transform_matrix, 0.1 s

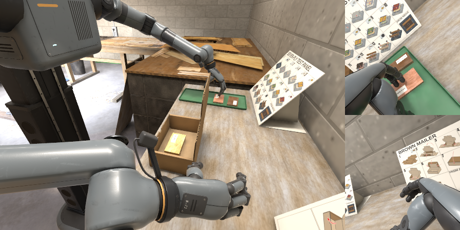R 605 -207 154, 20 86 -47, 98 -22 0, 70, tips 17 4 124, 28 90 125, 6 90 125, -16 90 121. L 564 470 52, -17 1 -98, -98 6 18, 69, tips 16 -4 123, 27 -90 125, 6 -90 125, -13 -40 67. Base. Camera 572 -460 454, -22 82 -53, 96 26 0
right matrix: 0.102 0.975 0.197 0.605 0.457 -0.222 0.861 -0.207 0.883 0.002 -0.469 0.154; gripper: 0.070; thumb: 0.017 0.004 0.124; index: 0.028 0.090 0.125; middle: 0.006 0.090 0.125; ring: -0.016 0.090 0.121
left matrix: -0.057 -0.983 -0.175 0.564 -0.998 0.055 0.011 0.470 -0.002 0.175 -0.985 0.052; gripper: 0.069; thumb: 0.016 -0.004 0.123; index: 0.027 -0.090 0.125; middle: 0.006 -0.090 0.125; ring: -0.013 -0.040 0.067
base: 0.000 0.000 0.000

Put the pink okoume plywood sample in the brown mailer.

right matrix: 0.102 0.975 0.197 0.605 0.457 -0.222 0.861 -0.207 0.883 0.002 -0.469 0.153
left matrix: -0.057 -0.996 -0.067 0.583 -0.998 0.056 0.004 0.469 0.000 0.068 -0.998 0.059; thumb: 0.017 -0.005 0.123; index: 0.027 -0.089 0.125
